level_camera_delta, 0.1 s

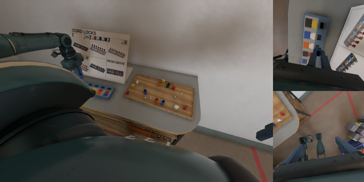R 336 249 51, 0 100 0, 77 0 -64, 110. L -350 424 517, 1 100 0, 31 0 95, 14. Base. Head 40 48. Camera 1281, 0 74 67, 100 0 0

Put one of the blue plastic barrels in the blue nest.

R500500500 L474507504500497500486
